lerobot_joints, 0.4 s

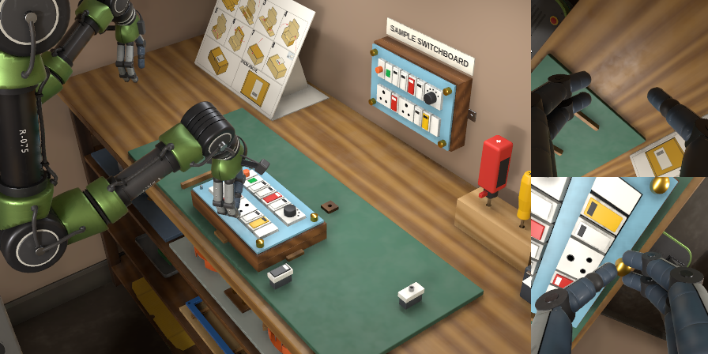R joints 1 -17 124 23 -75 143, 399 -183 111, -1 -1 -100, -80 -60 1, 4, tips 0 -11 145, 12 12 147, -12 10 146. L joints 19 -2 119 -15 -80 -159, 461 386 166, 0 0 -100, 73 69 0, 56, tips 0 37 146, 12 -36 146, -12 -36 147. Torso joints 739. Base. Camera -131 -1194 1006, 42 69 -59, 83 -55 -6
{"right_j1.pos": 0.5, "right_j2.pos": -17.4, "right_j3.pos": 124.3, "right_j4.pos": 23.2, "right_j5.pos": -75.0, "right_j6.pos": 142.8, "right_grip.pos": 3, "right_thumb_x.pos": 0.0, "right_thumb_y.pos": -10.8, "right_thumb_z.pos": 144.6, "right_index_x.pos": 11.5, "right_index_y.pos": 11.5, "right_index_z.pos": 146.7, "right_middle_x.pos": -11.5, "right_middle_y.pos": 9.6, "right_middle_z.pos": 146.1, "left_j1.pos": 19.4, "left_j2.pos": -1.5, "left_j3.pos": 119.0, "left_j4.pos": -15.3, "left_j5.pos": -80.5, "left_j6.pos": -158.7, "left_grip.pos": 44, "left_thumb_x.pos": 0.0, "left_thumb_y.pos": 37.2, "left_thumb_z.pos": 145.7, "left_index_x.pos": 11.5, "left_index_y.pos": -35.7, "left_index_z.pos": 146.3, "left_middle_x.pos": -11.5, "left_middle_y.pos": -35.9, "left_middle_z.pos": 146.5, "t1.pos": 739.2, "forward.pos": 0.0, "left.pos": 0.0, "turn_left.pos": 0.0}

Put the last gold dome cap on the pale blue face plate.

{"right_j1.pos": -23.4, "right_j2.pos": -11.8, "right_j3.pos": 119.1, "right_j4.pos": 13.7, "right_j5.pos": -69.6, "right_j6.pos": 159.3, "right_grip.pos": 0, "right_thumb_x.pos": 0.0, "right_thumb_y.pos": 0.4, "right_thumb_z.pos": 139.8, "right_index_x.pos": 11.5, "right_index_y.pos": 1.6, "right_index_z.pos": 142.5, "right_middle_x.pos": -11.5, "right_middle_y.pos": 2.2, "right_middle_z.pos": 143.0, "left_j1.pos": 19.5, "left_j2.pos": -1.5, "left_j3.pos": 119.0, "left_j4.pos": -15.3, "left_j5.pos": -80.5, "left_j6.pos": -158.7, "left_grip.pos": 45, "left_thumb_x.pos": 0.0, "left_thumb_y.pos": 36.9, "left_thumb_z.pos": 145.8, "left_index_x.pos": 11.5, "left_index_y.pos": -36.1, "left_index_z.pos": 146.4, "left_middle_x.pos": -11.5, "left_middle_y.pos": -36.2, "left_middle_z.pos": 146.6, "t1.pos": 739.2, "forward.pos": 0.0, "left.pos": 0.1, "turn_left.pos": 0.0}
